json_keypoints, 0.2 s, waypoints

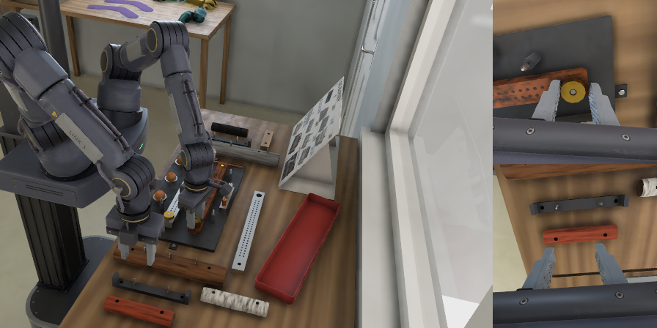R 377 -416 160, 0 0 -100, 100 0 0, 50. L 428 -148 44, 0 0 -100, -25 -97 0, 36. Base. Camera 686 -1027 910, -12 80 -58, 97 21 9
{"right": {"points": [377.8, -416.2, 280.3, 342.7, -415.9, 160.3, 412.3, -415.9, 160.2]}, "left": {"points": [427.6, -147.7, 164.1, 420.7, -174.8, 44.1, 434.6, -120.7, 44.1]}, "base": [0.0, 0.0, 0.000]}

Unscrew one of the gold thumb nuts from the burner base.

{"right": {"points": [377.8, -416.3, 280.2, 342.7, -416.0, 160.3, 412.3, -416.0, 160.1]}, "left": {"points": [428.0, -147.8, 164.2, 408.3, -168.0, 44.2, 447.3, -127.9, 44.1]}, "base": [-0.1, 0.0, 0.000]}
